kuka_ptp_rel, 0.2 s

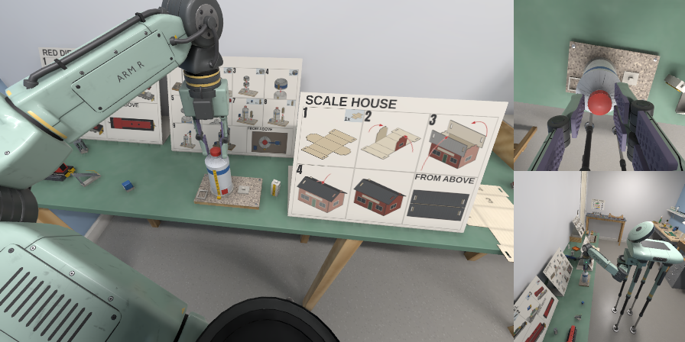R joints -80 110 65 107 -117 -107 136, 611 155 161, 0 1 -100, 16 -99 -1, 32. Torso joints 594. Base. Head 7 45. Camera 237 10 467, 71 9 -70, 12 -99 0

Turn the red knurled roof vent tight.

PTP_REL {A1 -1.16, A2 2.39, A3 1.59, A4 0.13, A5 -1.54, A6 2.40, A7 -22.08}
